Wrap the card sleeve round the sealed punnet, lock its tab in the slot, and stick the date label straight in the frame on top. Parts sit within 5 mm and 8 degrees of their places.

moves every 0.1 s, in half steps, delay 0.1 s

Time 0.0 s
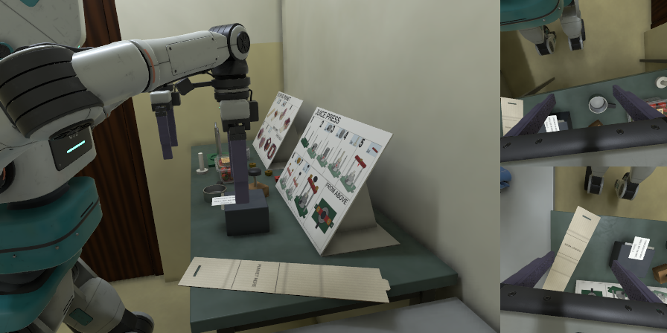C518 R490560398500600500488500599128e445505340 L438560474500600500488500599128e408506542

hold
B505500500
B518500500
B534500500
B546500500
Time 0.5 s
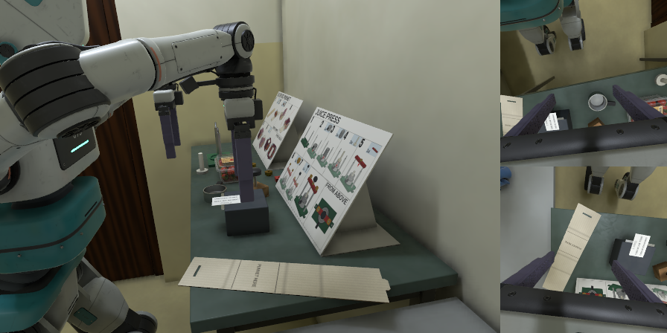C518 R495560399501600500488500599128e448505340 L442560475501600500488500599128e411506542

B551500500
B549500500
B540500500
B525500500
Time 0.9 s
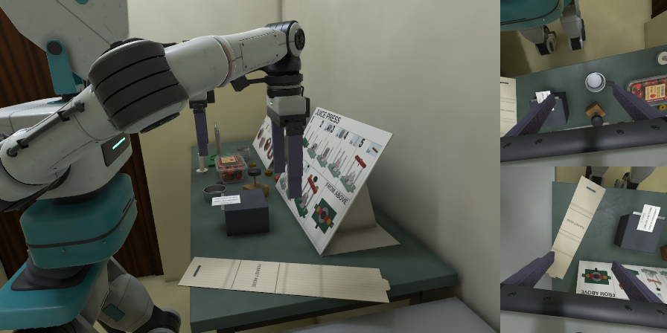C518 R519561402500600500488500599128e473505343 L466560478500600500488500599128e436506545

hold
hold
hold
hold
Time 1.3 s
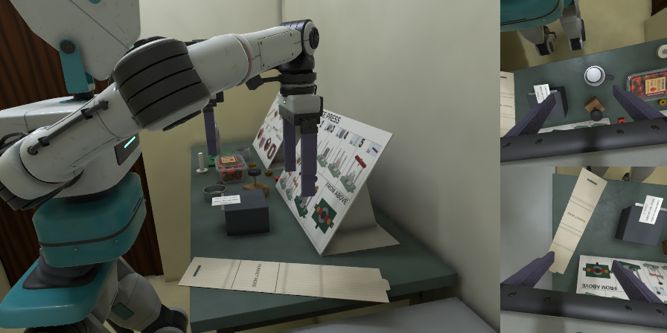C518 R520560402500600500488500599128e475505343 L467560478500600500488500599128e438506546

hold
hold
hold
R505514485500506506496 L500504519497488501500
R511530468500514513489 L502510540494474504500
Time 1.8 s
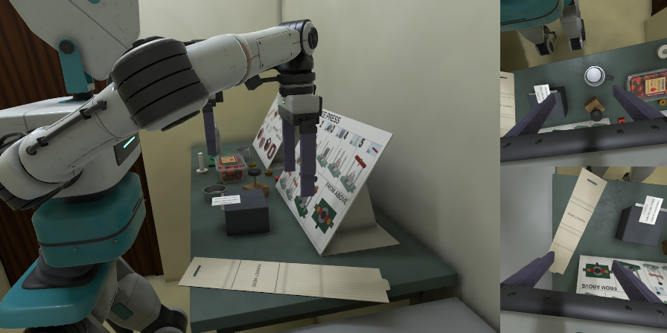C518 R520560402500600500489500599128e475506343 L468560478500600500487500599128e437507547

R512542456501520517500 L502512551494466506500
R515548448501524521493 L503512556494464504500
R516550444501526523500 L503512556494464504500
R517548447499526521497 L503512556494464506500
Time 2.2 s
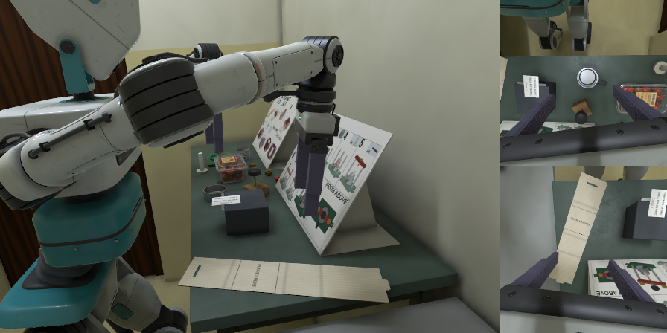C518 R523568393488599502502499600111e477511341 L468562488497600495466504594128e430512553

R514538458499520516500 L503512556494464506500
R510528470499514510500 L503512556494464504500
R505514485501506504500 L503512556494464504500
R501504496499502502500 L503512556494464504500
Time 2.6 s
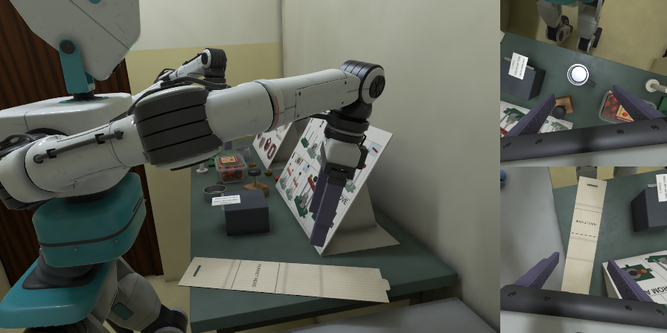C518 R526577384475597505518500598108e479517341 L469565500495599489441506581128e421518559

L503512556494464504500
L505510556492464506500
L505510556492466506500
L503512556494466504500
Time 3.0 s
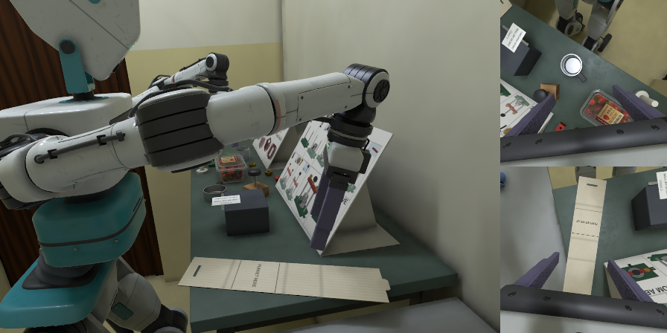C518 R526577383474597505519500598108e479518342 L470568512495598482421508561128e412524563

L503512556496464505500
L505512554494464504500
L505512554494464506500
L505512556494464506500
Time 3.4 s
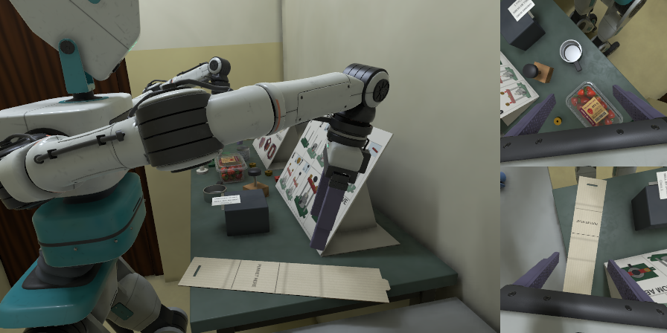C518 R526577383474597505519500598108e479518342 L471570526498597475406507534128e404529566

L505512556494464504500
L505510556494464504500
L505510556494464504500
L505512554494464504500
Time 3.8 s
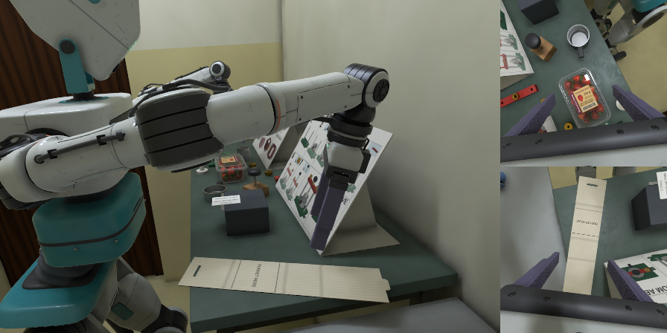C518 R526577383474597505519500598108e479518342 L471573537501595470401504511128e400531566

L507518551494468504500
L505524542494472504500
L503534524497482503500
L502536507
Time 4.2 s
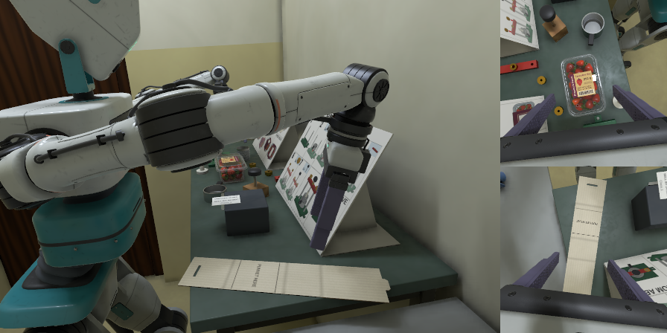C518 R526577383474597505519500598108e479518342 L473576548505594466401500486128e397533566

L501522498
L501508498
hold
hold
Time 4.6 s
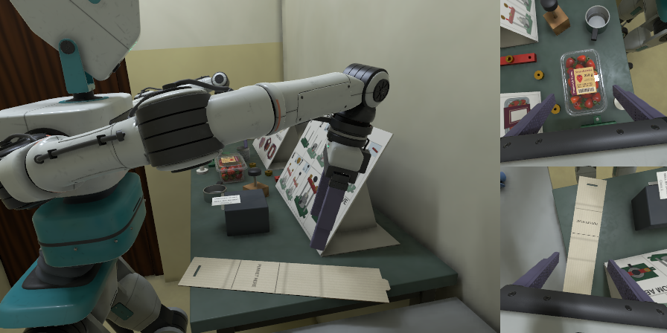C518 R526577383474597505519500598108e479518342 L473582548505594466401500483128e396534567

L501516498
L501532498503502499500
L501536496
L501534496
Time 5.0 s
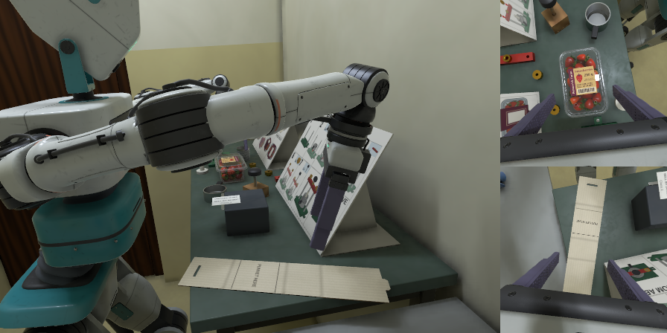C518 R526577383474597505519500598108e479518342 L473585548505594467401500484128e395534567

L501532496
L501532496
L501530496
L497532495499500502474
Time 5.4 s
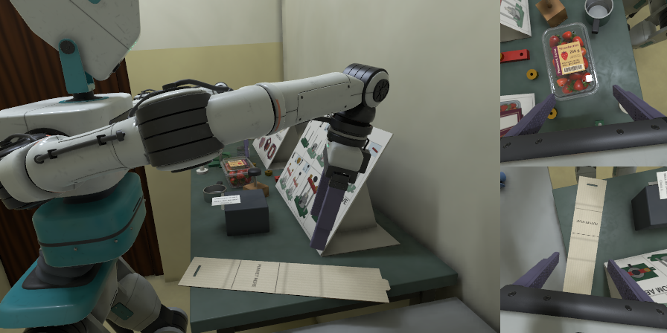C518 R526577383474597505519500598108e479518342 L474592547507594467401502484128e394535567

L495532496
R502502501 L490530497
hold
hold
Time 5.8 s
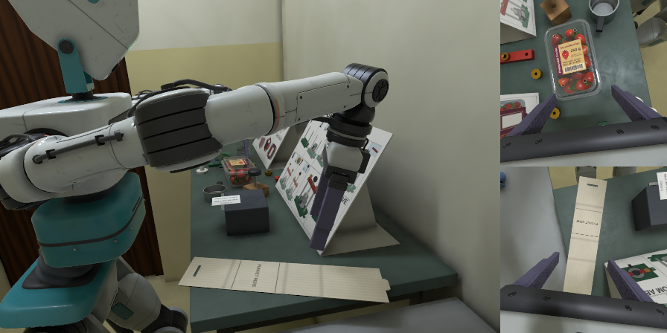C518 R526577383475597505519500598108e479518342 L475592547513594467402507483112e392536567

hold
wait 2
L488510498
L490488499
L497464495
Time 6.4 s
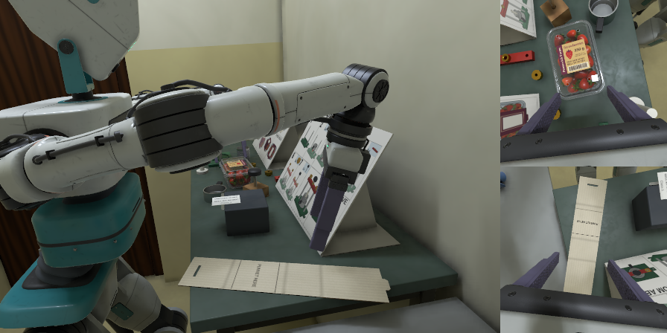C518 R526578383474597505519500598108e479518342 L475592547511594467402506483102e393536567

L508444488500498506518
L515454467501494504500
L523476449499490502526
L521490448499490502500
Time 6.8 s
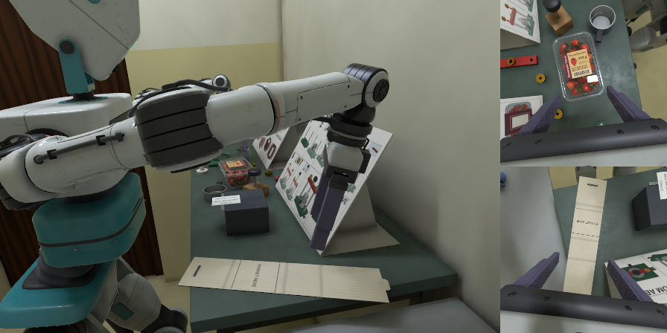C518 R526577383474597505519500598108e479518342 L476583543507594467402501481102e397534566

L514494463
L509496480498496499500
L502500494498498499500
hold
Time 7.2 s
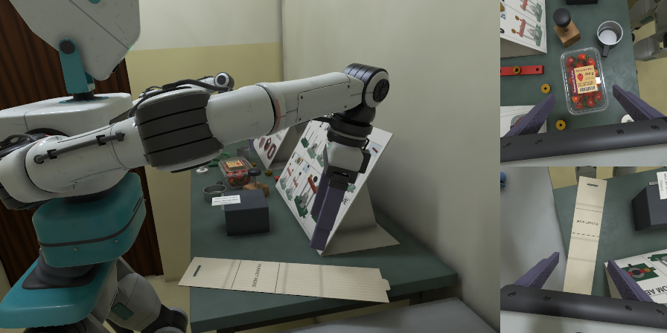C518 R526577383474597505519500598108e479518342 L479582535508594467403500476128e401533566

hold
L500500500
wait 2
L499516497500498500500
L497532495500496500500
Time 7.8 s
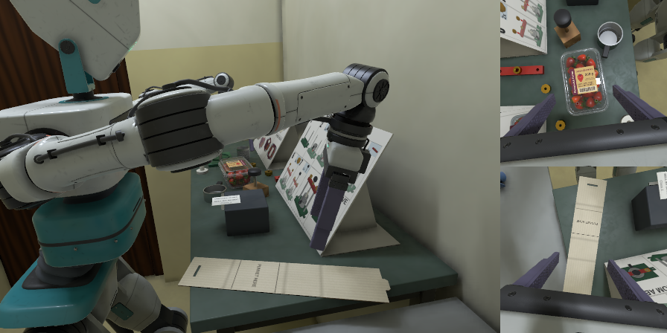C518 R526577383474597505519500598108e479518342 L479582535508594467403500476128e400533566

L498536493
L502532494
L501532496
L501534496
